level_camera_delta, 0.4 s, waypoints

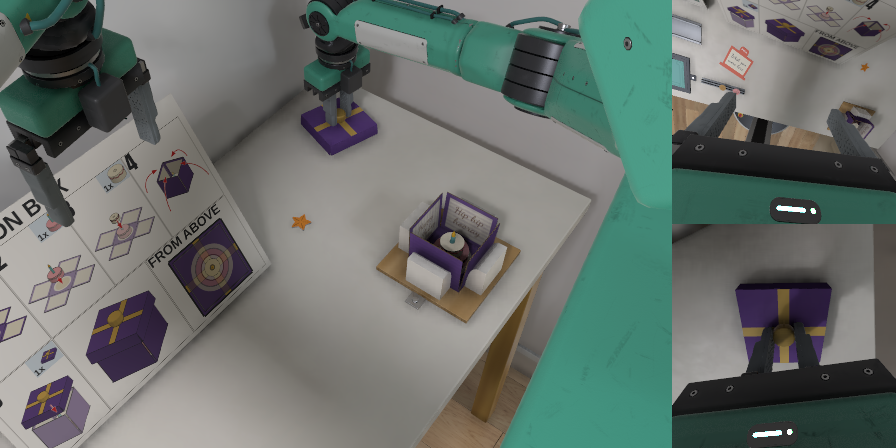R -13 849 951, 0 100 0, 73 0 68, 24. L -225 475 460, 0 100 0, 51 0 86, 110. Base. Camera 885, -2 77 63, 100 2 0

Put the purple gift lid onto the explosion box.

R517453476500496500476 L500500500 B500500500
